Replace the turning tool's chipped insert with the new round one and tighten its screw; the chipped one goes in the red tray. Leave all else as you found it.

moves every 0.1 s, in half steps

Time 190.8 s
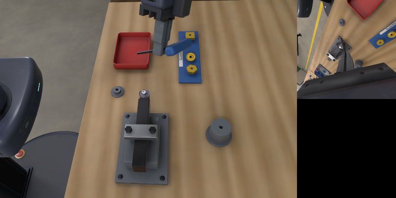C555 R499604349486590459556541572004e432515354

R558496442473506454500
R558500442474506453500
R558504442474506453500
R558508442475504454500
R558510442475504454500
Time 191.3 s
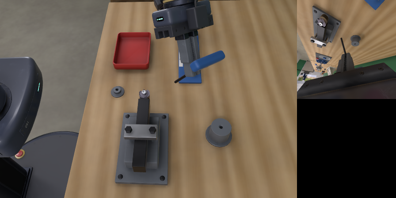C555 R515604333520576438576528559004e433515353

R557514443477502453500
R553518448478502451500
R545530454478500454500
R538538463483500460500
R525538476488498470500
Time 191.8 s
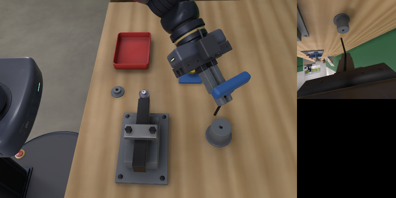C555 R528609321543552426584508554004e442522352

R511532486492498481500
R502520494
R500508497498500496500
hold
hold
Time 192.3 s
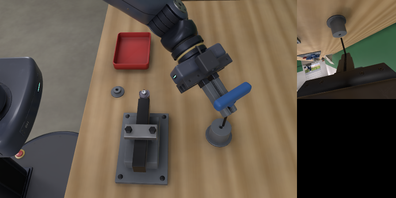C555 R531615319550542424584500554004e447526353

hold
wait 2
R497500500
R496504502
R496508502
R496510502
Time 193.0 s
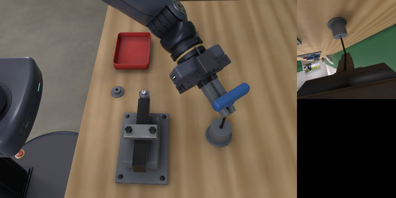C555 R530617319549542424584500554004e447527353

R496510499
R497510497
R498510499
R498510499
R498510499
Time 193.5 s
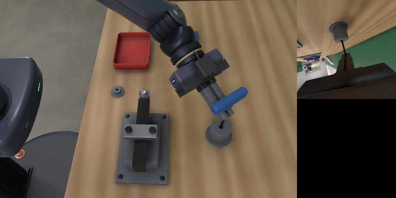C555 R530620319549542424584500554004e449529354

R498510499
R498508499
R498508499
R498510499
R498510499
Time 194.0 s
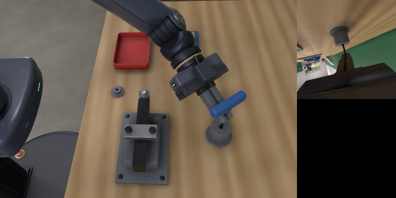C555 R530623319549542424584500554004e450530354

R497510500
R497510500
R498510499
R498508499
R497506497
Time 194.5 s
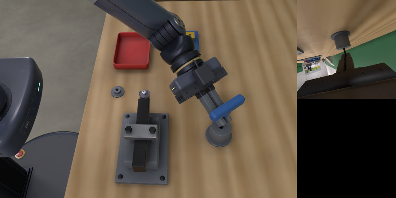C555 R530626319549542424584500554004e452532354

hold
R498500499
hold
hold
R498498499500500500516
hold
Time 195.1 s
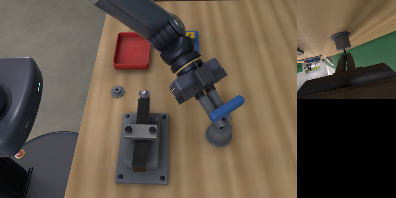C555 R530626319549542424584500554012e452533354

hold
hold
R493496505500500500520
R486490517503502500500
R477480528510504498500
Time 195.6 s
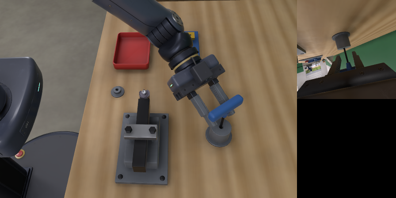C555 R528625322549543424584499554040e451532355

R475470534521508494500
R476464532534516489500
R484462520551526485500
R490462510561534482500
R493462505564540485500
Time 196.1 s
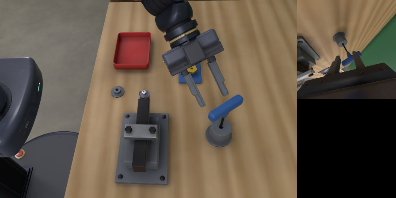C555 R524616328540567437592470527040e440520353

R496466505561542488500
R497468500559546491500
R500472497556550494500
R502478494555552499500
R504482488553556502500
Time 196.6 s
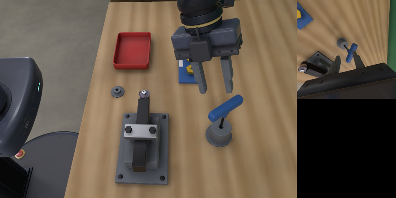C555 R524609328524590463589464472040e435516345

R510488482549558506500
R513496477546556509500
R514502473541554513500
R513502475533548514500
R510502482522534511500
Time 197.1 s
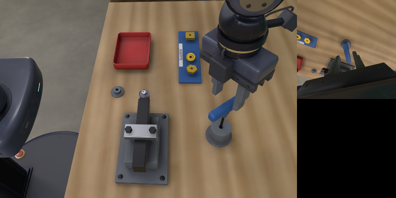C555 R528607322503600494562493422040e445524334

R503500490513520506500
R501500496506508502500
hold
hold
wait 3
R498498499500502500500
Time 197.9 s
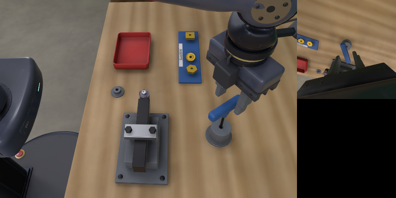C555 R529608321500600500555500416040e448527332

hold
R497498497500500500500
R496498499
hold
R497504500498500499488
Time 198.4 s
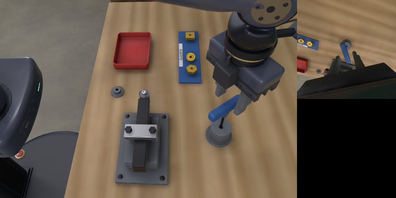C555 R529608321500600500554500416040e448527332

R496520502498500496500
R493534502497500495500
R494546501
R497548500
R498540499498500499500
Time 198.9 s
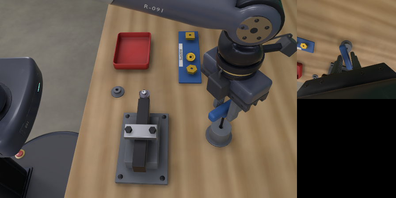C555 R528616321502600498554497416028e449528332

R498526499
hold
hold
R497498500500500500472
hold
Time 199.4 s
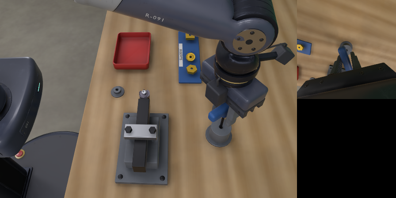C555 R528621321503600498554497416028e449529332

hold
hold
R498498499
hold
hold
R497480500
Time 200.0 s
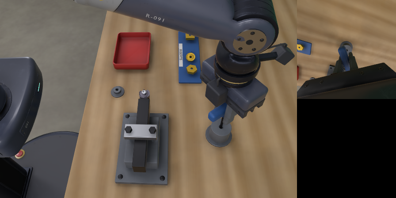C555 R528621321503600498554497416017e450529332

R496460499501502498500
R494434501501506498500
R489416504502512501500
R465420515502516501500
R436438528502520501500
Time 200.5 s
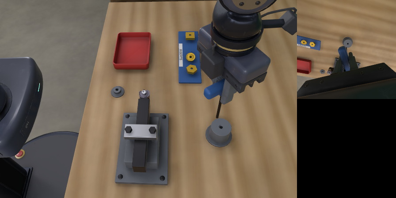C555 R523603323503600499545498411017e442522333

R415458534502522501500
R407474538502520501500
R407484538503520503500
R407486538502520504500
R411494536500518503500
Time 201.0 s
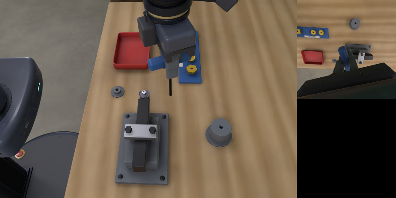C555 R501598332501600499529499404017e421508338

R419502532502516501500
R441508524502512501500
R465506515502506501500
R481504508
hold
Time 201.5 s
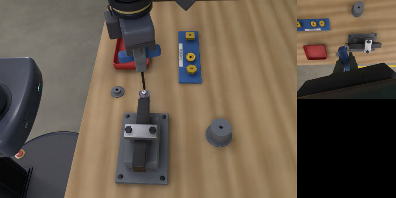C555 R487599338501600500520500402017e410504340

R497500500
R498500499500502500500
hold
R500498500500500500500
hold
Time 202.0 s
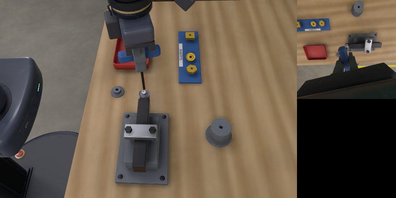C555 R487599339500600500520500402017e410504340

hold
hold
hold
hold
R500500497
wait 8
R497504497
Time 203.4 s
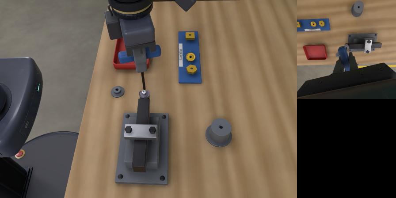C555 R487599338500600500520500402017e411504340

R497510497
R497510497
R497508497
hold
hold
hold
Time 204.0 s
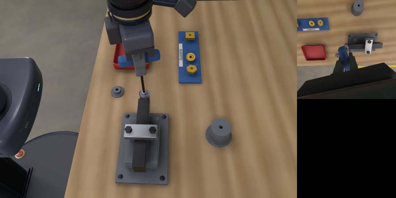C555 R487601338500600500520500402017e411504340

R500500500500486500500
R500502500500458500500
R498502499500440500500
R498500499500434500500
R498500499498434499500
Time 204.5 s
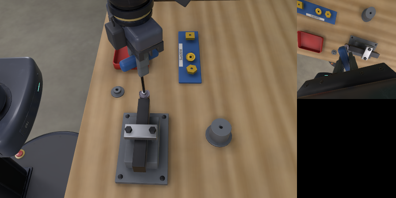C555 R487602338500600500556500417017e411504340

R498500499498434499500
R500500497500434500500
R500500497499434502500
R498500499499434502500
R498502499500434500500
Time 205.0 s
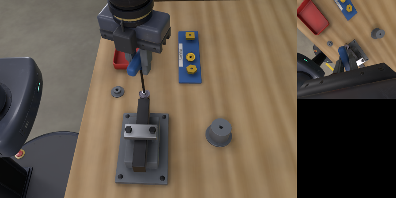C555 R487602338501600500591500459017e412504340

R498500499500428500500
R500500500499418502500
R500500500499410502500
R498502499500408500500
R498502499500408500500
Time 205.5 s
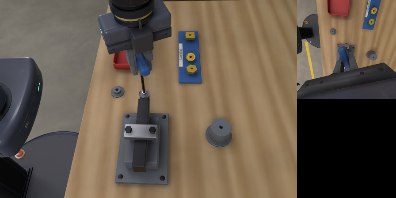C555 R488602338500600500594500533017e412504340

R500500500499408502500
R500500500499408502500
R498500499500406500500
R497500500500408500500
R497500500497408500500
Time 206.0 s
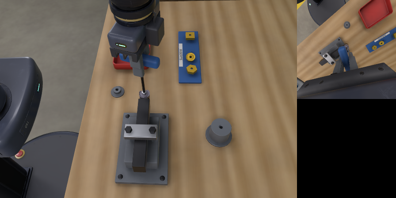C555 R488602338501600501528499596017e412504340

R497502500497408500500
R497502500499406502500
R498502499499408502500
R498502499499410502500
R498500499499410502500
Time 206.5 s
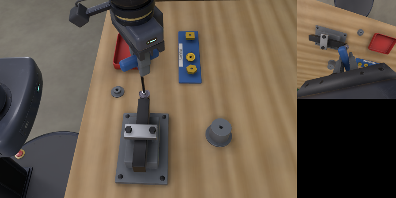C555 R488602339501600500445500583017e412504340

R496502499499408502500
R496502499500408500500
R496502499500408500500
R497500497497410500500
R498502499497408500500
